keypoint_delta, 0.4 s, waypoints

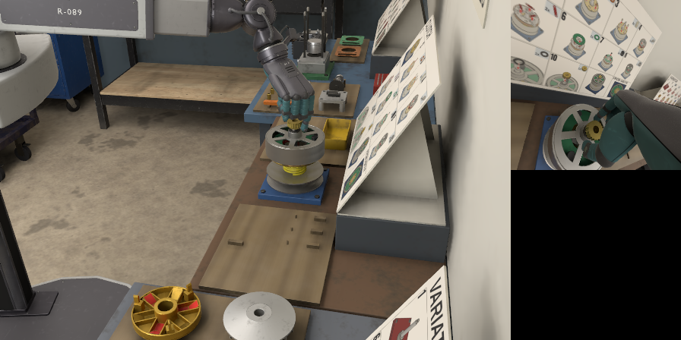R 67 496 1071, -5 100 6, 65 8 -75, 20, tips 15 21 122, 15 75 123, 6 36 87, -9 32 78, -18 32 70. Base. Camera 660, -2 50 87, 100 4 0

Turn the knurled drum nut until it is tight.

R501499508487501452506499515t500500500i500500500m500500500r500500500l500500500 B500500500
